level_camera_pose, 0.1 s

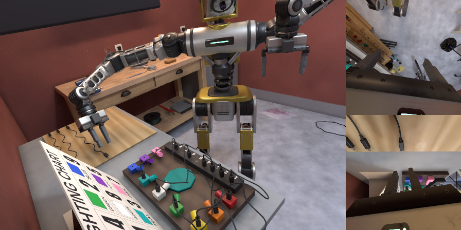R -343 434 671, 34 85 -40, 62 12 78, 28. L 350 264 715, 0 100 0, 97 0 -23, 110. Base. Camera 524, -7 47 88, 99 15 0
R414609418534585460562512578028 L588566429500600500597500477110 B500500500

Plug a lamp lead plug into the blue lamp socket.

R409612422538585463569502573028
